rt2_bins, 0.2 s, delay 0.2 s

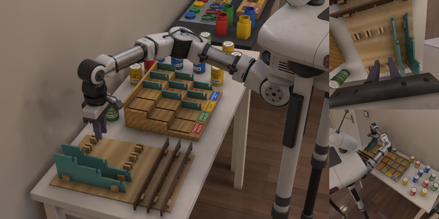R 636 430 140, -1 -1 -100, -32 95 0, 24. Base. Camera -276 1234 1056, 51 -64 -57, -79 -61 -3

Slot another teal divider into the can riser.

0 127 137 115 128 128 128 199 128 128 128
